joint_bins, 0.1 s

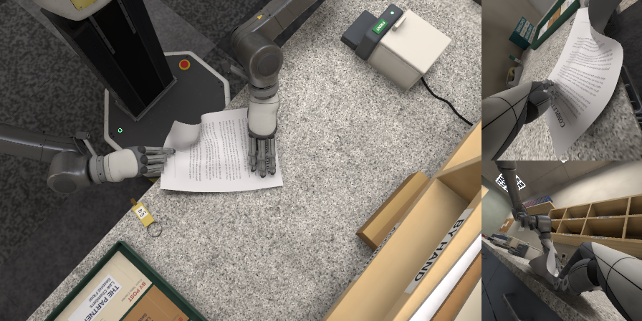R joints -28 42 -33 110 -15 30 43, 335 -174 32, 41 69 -60, 54 35 77, 0, tips 17 43 136, 19 55 135, 7 48 68, -11 47 60. L joints 53 39 -97 120 14 -63 51, 469 33 10, 13 25 -96, -54 83 14, 40, tips 30 -105 101, 29 -155 105, 5 -166 110, -19 -157 105. Torso joints 850. Camera 623 -233 953, -15 17 -97, 75 66 -1

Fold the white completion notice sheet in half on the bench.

128 128 128 128 128 128 128 0 128 128 128 128 128 128 128 128 128 128 128 128 127 132 128 129 128 131 126 98 128 128 128 128 128 128 128 128 128 128 128 128 128
